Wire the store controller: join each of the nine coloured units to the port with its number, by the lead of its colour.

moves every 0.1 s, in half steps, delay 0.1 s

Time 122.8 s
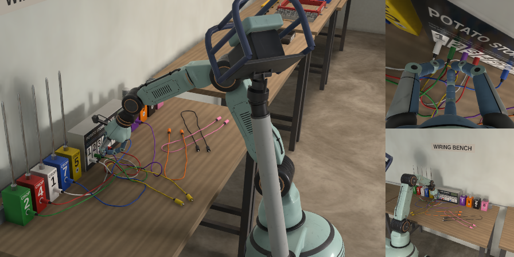C526 R430734671456588517544504590016t500478645i511508645m491508643e531642638

R584478433523414467500t500500501i506502501m492502503
R581486431521404466500
R576492434517400466500
R572496434511398469500
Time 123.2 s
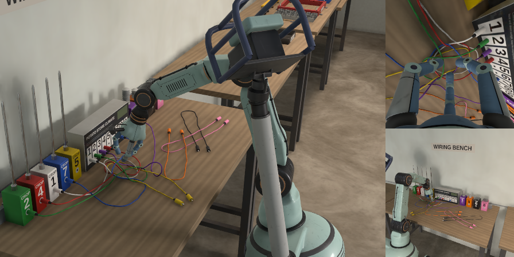C526 R448729656469595508480485597028t500477646i519511646m481511646e544636633

R570500437507396471500
R568502437501396474500
R566504437497396474500
R566506437492396477500
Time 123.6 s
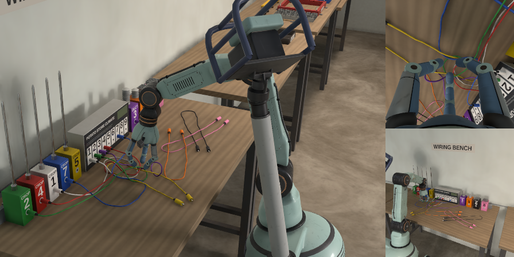C526 R464729642488599495416492553029t500478646i519511647m481511647e551634631

R566508439486396477500
R566512437480396478500t500499500
R564516437474398479500
R564522437469404477500
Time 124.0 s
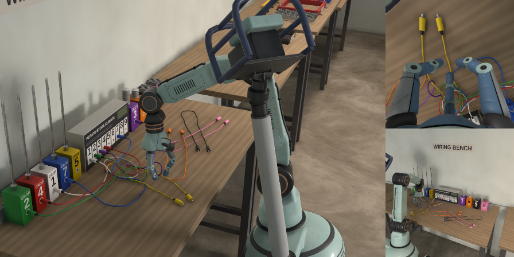C526 R479731628512598484403508478029t500477646i520511647m481511647e551634631

R560530440467412475500
R544532455474440479500
R525532473484468484500
R513520487493486491500
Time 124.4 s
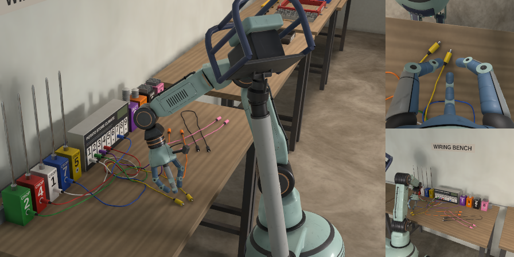C526 R491737617538590478431512429029t500477646i520511647m481511647e544636631

hold
hold
hold
R500514502500502500500
R500526502
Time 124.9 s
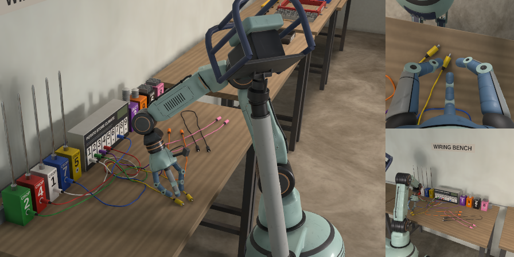C526 R492739616541589478434512426029t500477646i520511647m481511647e540638631

R500528502
R500524500
R500520500
R500516500t500504500i496498500m504498500
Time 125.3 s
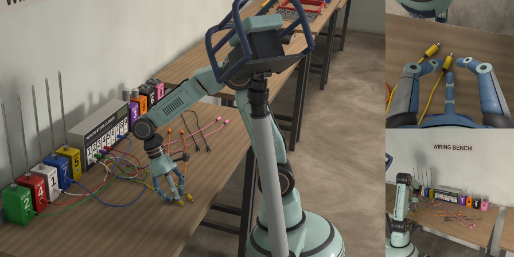C526 R492744616541588478433512426029t500477646i520511647m481511647e538639631

R500514500
R500516500t500504500i496498500m503498501
R502514500t500504500i496498500m501499501
R504514498t500504500i496498500m500499502
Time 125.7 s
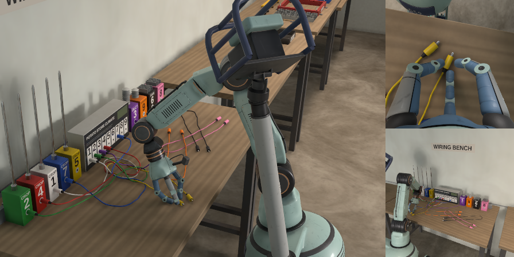C526 R492748616540589478433512426017t500481646i516509647m490507644e536639631

R504514498t500499500i496498500
R504514498i496497500m493503504
R504516498i496497500
R504518500i495497500
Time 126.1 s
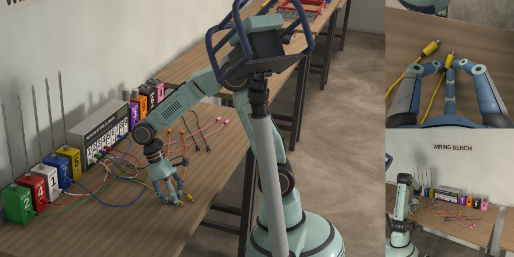C526 R492748616540589478433512427011t500481646i512507647m494505642e536639631

R504518500t500499501i497499500
Rt500502500i496498497m496501503
Rt500505498i492496494m499498501
Rt500508497i489494492m502497499
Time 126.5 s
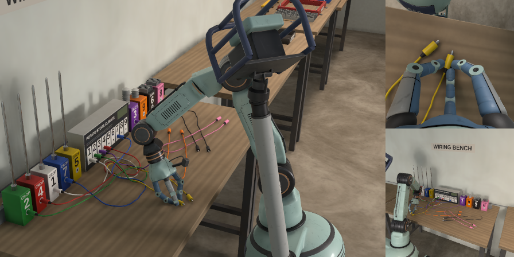C526 R492748616541589478433512427010t500481646i510506647m495505642e535640631

Ri490494494
Rt500510496i487492492m505495497
Rt500519490i476486481m516488488
Rt500529482i466480467m526482475
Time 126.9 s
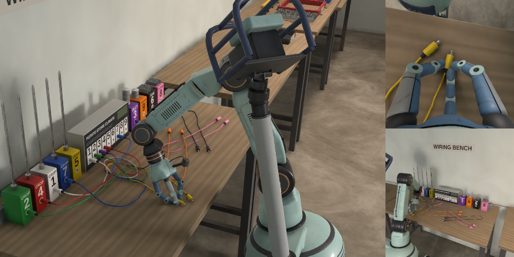C526 R492749616541589478433513427007t500482645i508505645m496505641e535640631

R500508498t500529482
R500498498
R500476498
R498452500500502502500t500526485i469481471m524483478
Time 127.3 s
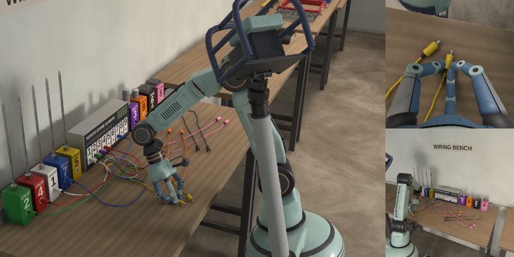C526 R492749616541588478433513427005t500483644i506505644m496505641e535640631

R483442508511518511500t500521489i475484479m518486485
R461444516522538520500t500520490i476485480m517487486
R440456524531562525500
R427470530536584522500
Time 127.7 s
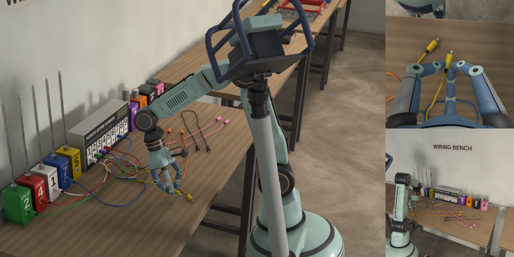C526 R487737618530593480422512438005t500483645i507505645m496505642e544636631

R421480530533596523500t500522488i474483477m519486484
R421488530527600523500t500524486i471482473m522484480
R423492530521602524500t500527483i468480468m525483476
R423496530515602525500t500528482i467479466m526482474
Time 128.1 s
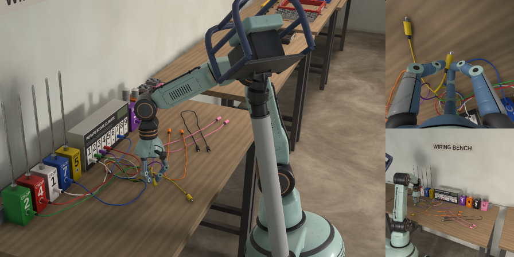C526 R470733625504600492400505504005t500483645i507505645m496505642e547635631

R425498530507602525500
R425502530501602528500
R425506530497600530500
R423508530491600533500
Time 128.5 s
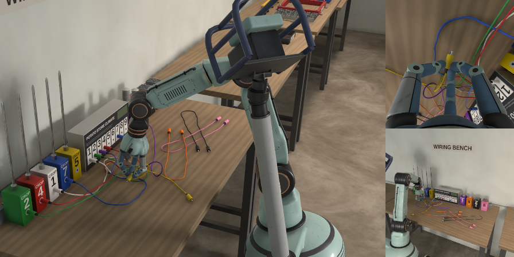C526 R452732632484599504433486573005t500483645i506505645m496505642e543637631

R421510532485600534500
R419516534481596534500
R417522535477590534500
R421526532477578533500
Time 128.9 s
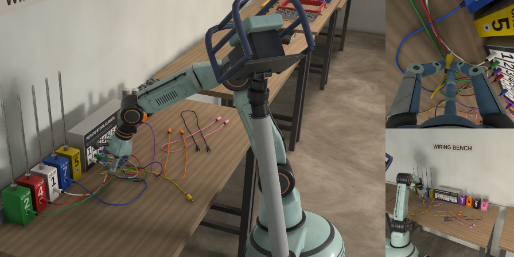C526 R434734639467593513505488599005t500483645i506505645m496505642e535640631

R440526524484552522500
R461522516491524511500
R483512508496510504500t500526484i470480470m524483477
R496506502t500521488i475483478m518486484
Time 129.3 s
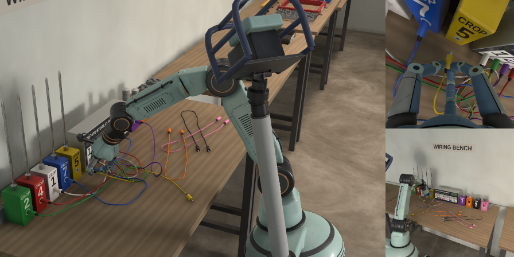C526 R420739644458589517544504589005t500483645i506505645m496505642e525645632

Rt500520489i476484479m517487485
hold
R498500500500502502500
R488504503497510506500
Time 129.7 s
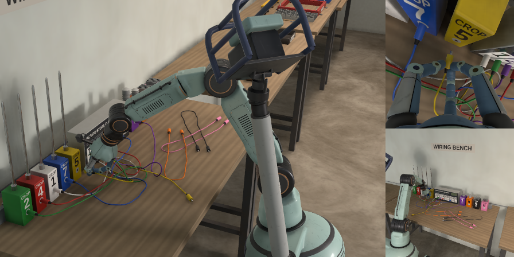C526 R420739645458589517546505589005t500483645i507505645m496505642e525645632

R479508506493518509500
R479508506495512507500
R484504506
R488500505
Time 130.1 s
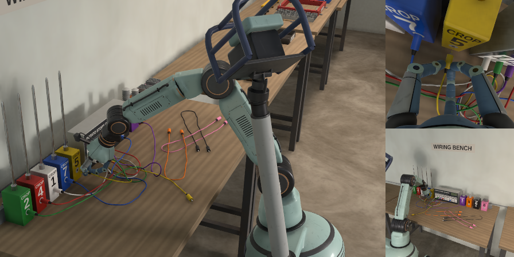C526 R416741646455588518553510584005t500483645i507505645m496505642e522647632

R488500505
R488500505
R488500505
R485500508t500523487i473482475m521485482
